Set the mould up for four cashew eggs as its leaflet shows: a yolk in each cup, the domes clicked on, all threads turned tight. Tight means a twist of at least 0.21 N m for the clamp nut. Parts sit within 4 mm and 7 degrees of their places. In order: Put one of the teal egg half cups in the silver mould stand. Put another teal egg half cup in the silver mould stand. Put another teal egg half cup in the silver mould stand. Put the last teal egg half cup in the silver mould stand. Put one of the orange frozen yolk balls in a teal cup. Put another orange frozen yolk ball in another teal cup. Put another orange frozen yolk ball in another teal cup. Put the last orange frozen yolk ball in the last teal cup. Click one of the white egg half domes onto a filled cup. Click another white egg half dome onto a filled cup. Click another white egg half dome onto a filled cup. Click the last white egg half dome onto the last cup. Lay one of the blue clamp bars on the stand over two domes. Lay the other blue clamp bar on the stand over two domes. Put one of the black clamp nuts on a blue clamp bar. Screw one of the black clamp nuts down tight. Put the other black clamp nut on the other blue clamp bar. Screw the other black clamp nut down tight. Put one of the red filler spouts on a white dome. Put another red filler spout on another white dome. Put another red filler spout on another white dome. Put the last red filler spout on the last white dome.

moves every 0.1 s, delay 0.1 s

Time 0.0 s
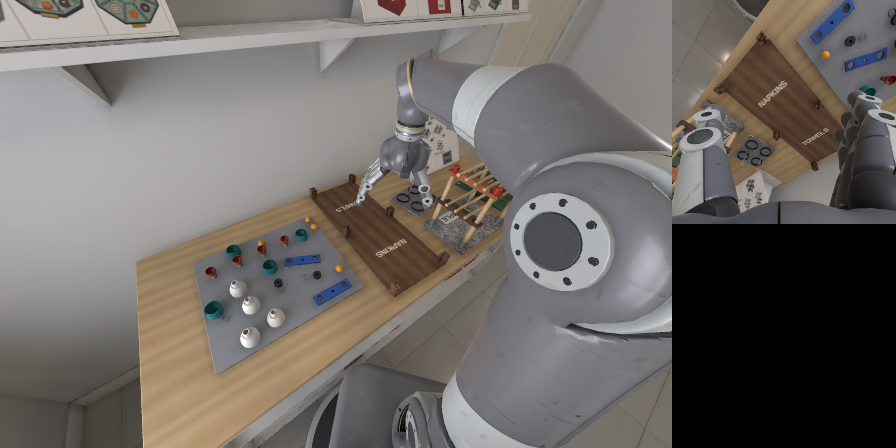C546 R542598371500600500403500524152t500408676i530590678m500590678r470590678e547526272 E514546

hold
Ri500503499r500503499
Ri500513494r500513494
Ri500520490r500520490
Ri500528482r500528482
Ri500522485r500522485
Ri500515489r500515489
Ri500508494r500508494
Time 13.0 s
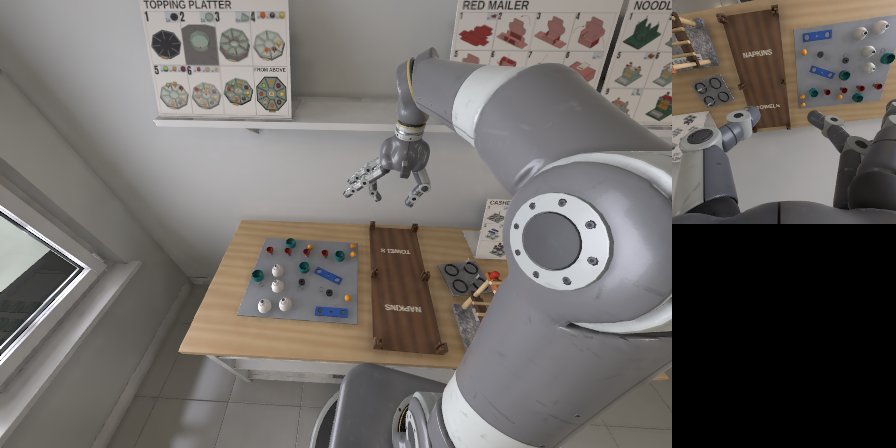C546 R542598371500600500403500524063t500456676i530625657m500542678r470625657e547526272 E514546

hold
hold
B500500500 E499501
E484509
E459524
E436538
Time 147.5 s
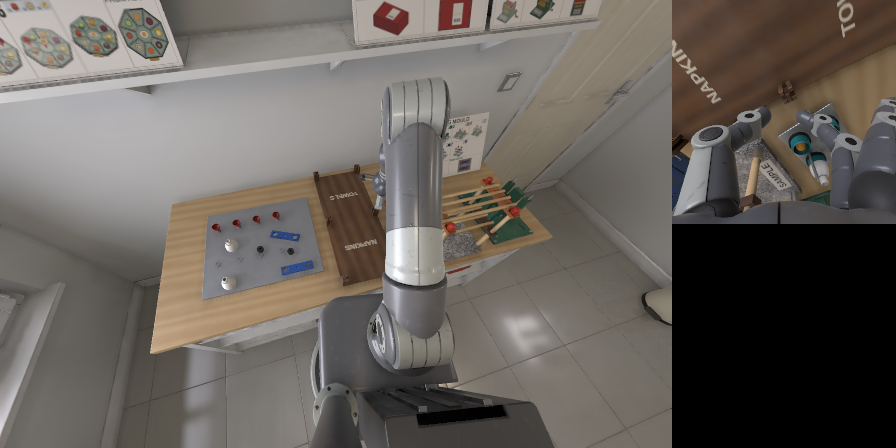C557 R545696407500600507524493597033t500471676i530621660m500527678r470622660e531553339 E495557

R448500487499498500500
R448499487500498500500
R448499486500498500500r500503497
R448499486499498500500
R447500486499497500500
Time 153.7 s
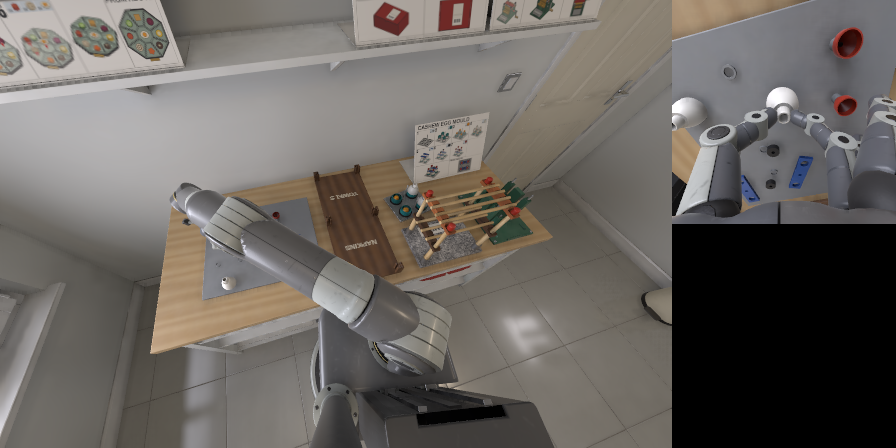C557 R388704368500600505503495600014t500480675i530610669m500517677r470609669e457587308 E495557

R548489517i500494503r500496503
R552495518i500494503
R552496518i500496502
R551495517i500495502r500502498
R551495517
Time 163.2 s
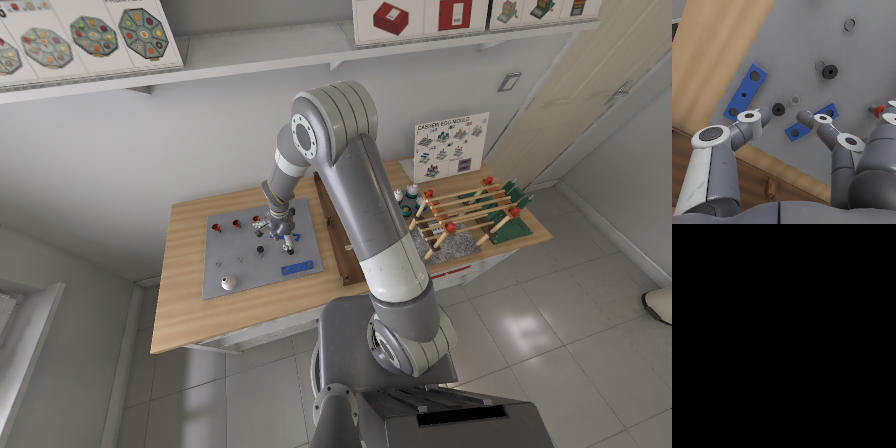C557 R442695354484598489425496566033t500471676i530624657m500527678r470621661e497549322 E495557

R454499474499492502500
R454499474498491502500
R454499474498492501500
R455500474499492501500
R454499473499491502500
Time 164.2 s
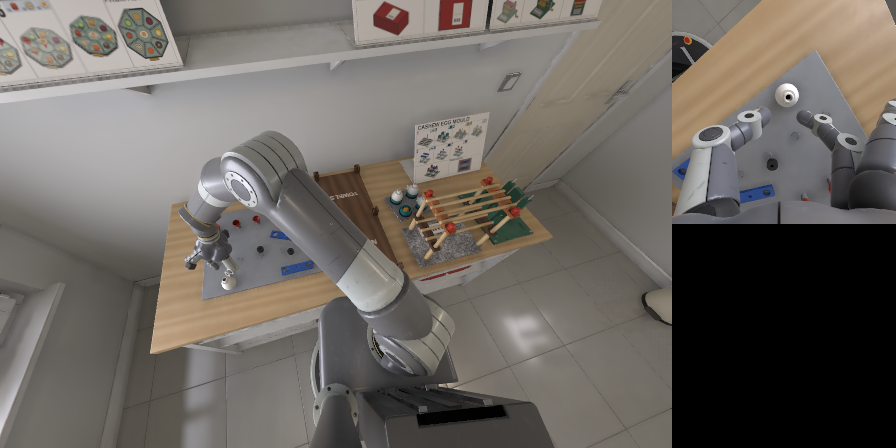C557 R394696326486597478409496541033t500471676i530624657m500527678r470625657e473564313 E495557

R498501499
hold
hold
R500507500
R501514501
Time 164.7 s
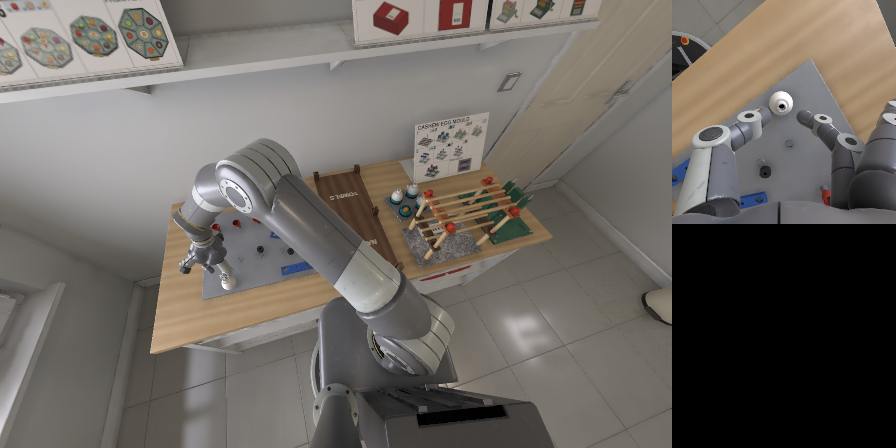C557 R392697325486597478409495540033t500471676i530624657m500527678r470625657e471565314 E495557

R501519500
R500522500
R500523500
R500522500
R500517500
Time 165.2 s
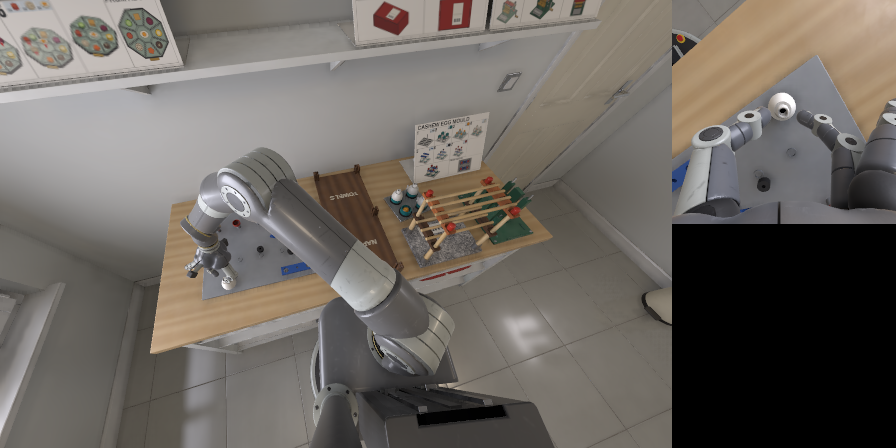C557 R392708325486597478408496540033t500471676i530624657m500527678r470625657e468573316 E495557

R501512500
R500506500
hold
R500500500
hold
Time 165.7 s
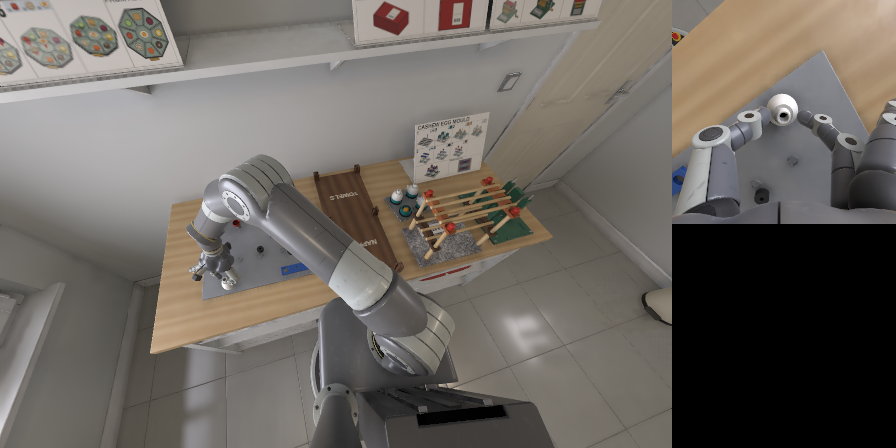C557 R392713325486597478408495540033t500470676i530624657m500527678r470625657e467575317 E495557

Rt500504500m500496500
Rt500505500
Rm500496500
Rt500505500m500496500
Rt500505500m500496500
Rm500496500
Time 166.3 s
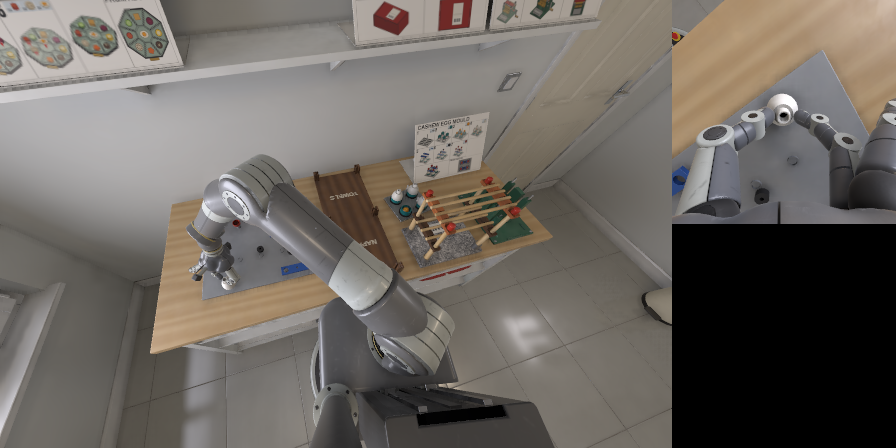C557 R392713325486597478409495540022t500477676i530624657m500522678r470625657e467575317 E495557

Rt500504500m500496500
Rt500505500m500496500
Rt500501500m500499500
Rt500505498i500499501m500491497r500497503
Rt500510496i500495504m500483493r500493506
Rt500513494i500491508m500478490r500493506
R501498500r500492506
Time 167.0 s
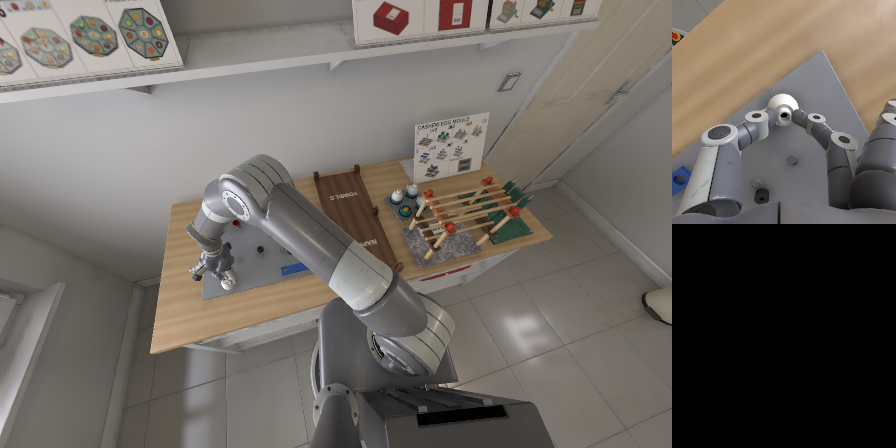C557 R392713325486597478409495540015t500480676i530621660m500518678r470621660e467575317 E495557

R501490500t500514494i500492506m500479491r500492506
R502481501t500513495i500492506r500492506
R512474506i500492506r500492505
R524472513i500492505r500492505
R536480520i500496502r500492505
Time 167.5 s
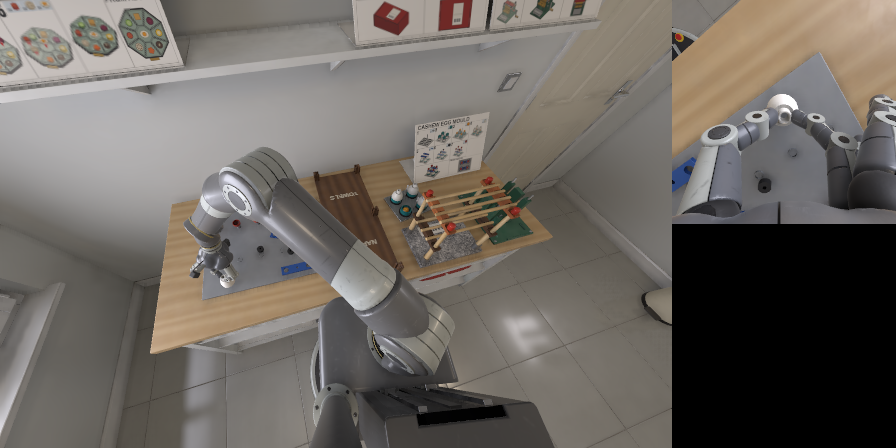C557 R396704327485597479409495540014t500481675i530610669m500518677r470609669e474566317 E495557

R544490524r500492505
R547495527i500497502r500493504
R547495527i500494503r500496502
R548495526
R548495526i500497501r500498501
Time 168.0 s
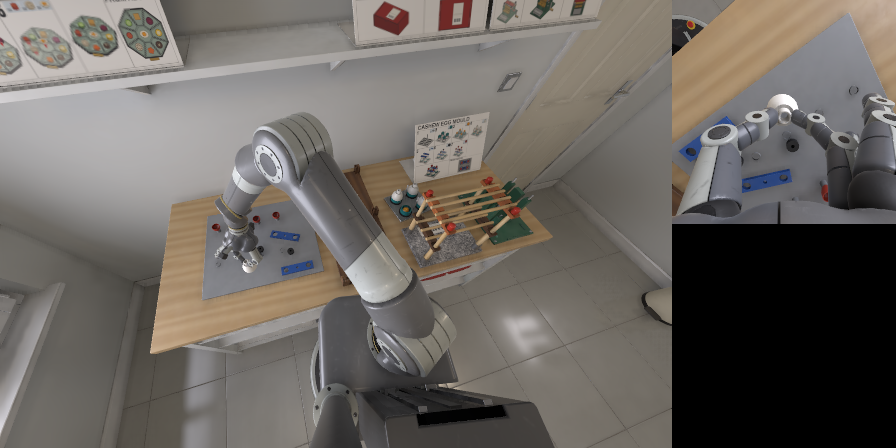C557 R421699340485597479409495540014t500481675i530602673m500518677r470599675e490557325 E495557

R547495527i500496502r500498501
R547496527
R548495527i500495502
R548495526
R548495527
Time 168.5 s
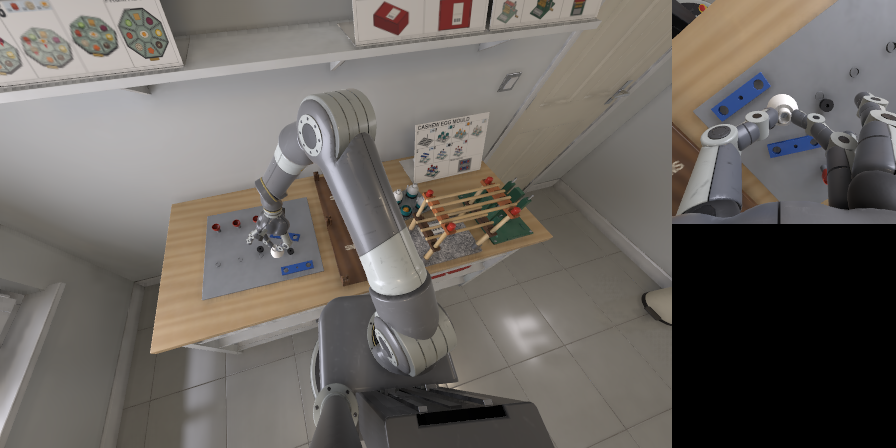C557 R447696355485597479409495540014t500481675i530596676m500518677r470598675e507552331 E495557

R547496526
R547496527
R548495527e522497505
R548495527
R547495526
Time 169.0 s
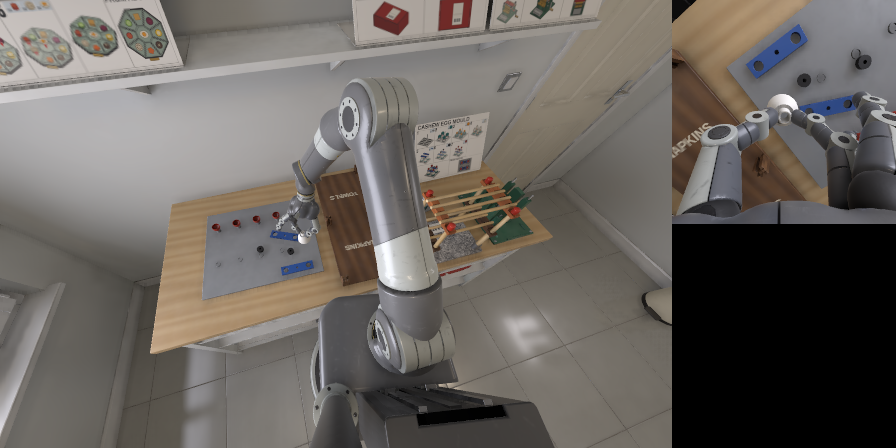C557 R474693370485596478409495540014t500481675i530595676m500518677r470598675e522550334 E495557

R547495526
R547495526
R547495526
R547495526
R548496526
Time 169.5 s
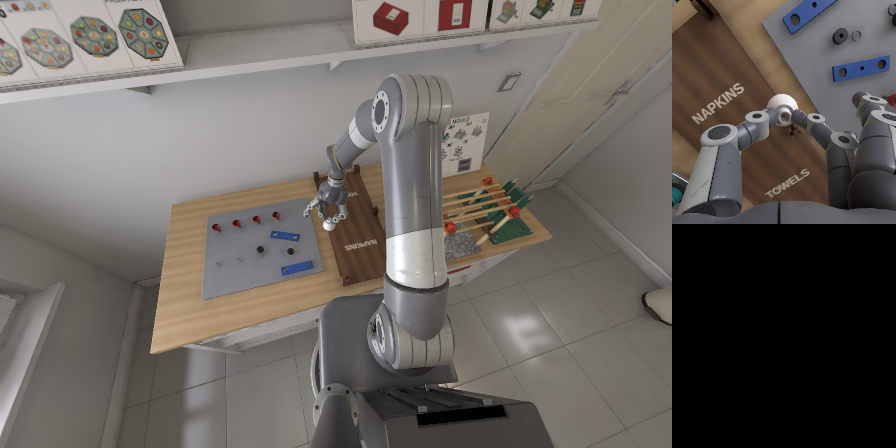C557 R500691385485597478408495540014t500481675i530595676m500518677r470598675e535551337 E495557

R548496525
R549496524
R549495523500500499500
R550496522
R550496521
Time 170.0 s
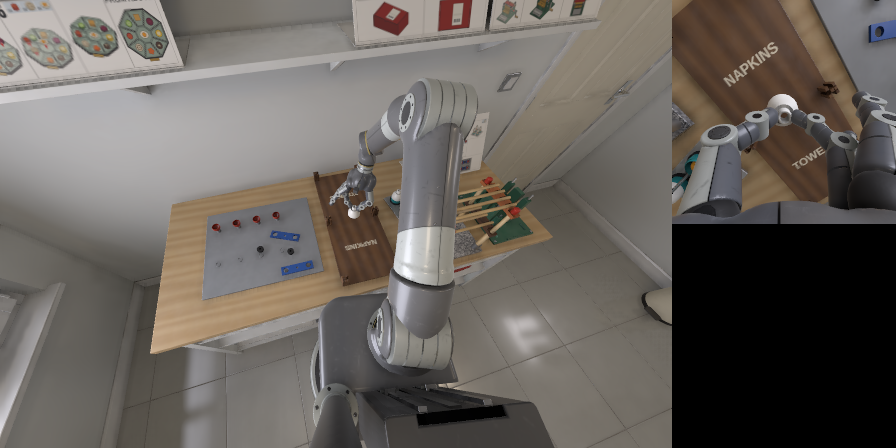C557 R528688398486597478408496540014t500481675i530595676m500518677r470598675e547556341 E495557

R551496519
R552497517
R552497516
R552497514
R552497512
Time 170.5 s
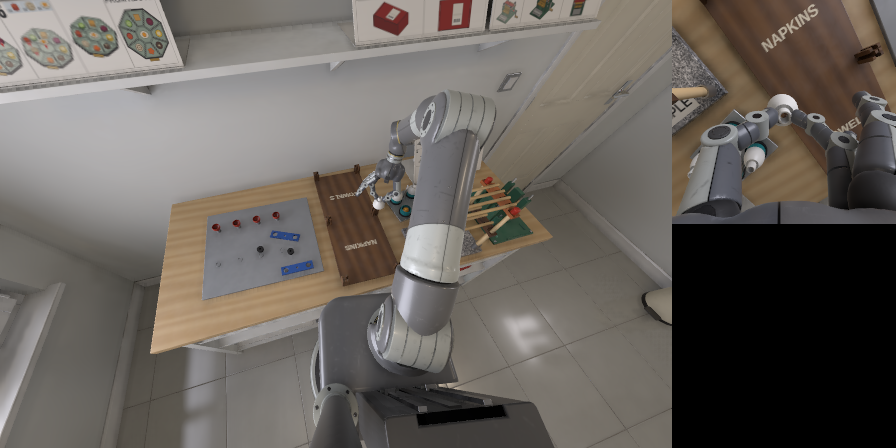C557 R557686408486597478408496540014t500481675i530595676m500518677r470598675e560563343 E495557

R553497511
R551497511
R548498510
R537502507
R524506505
